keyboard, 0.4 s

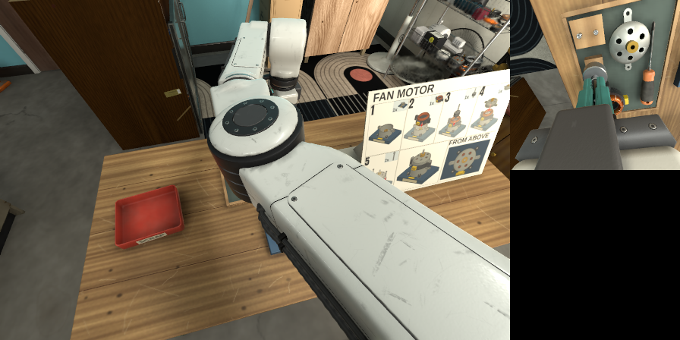R 68 452 479, 0 100 0, 24 0 -97, 8. Base. Head -12 56. Camera 576, 0 83 56, 100 0 0

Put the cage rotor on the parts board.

> a3 f9 s1 x8
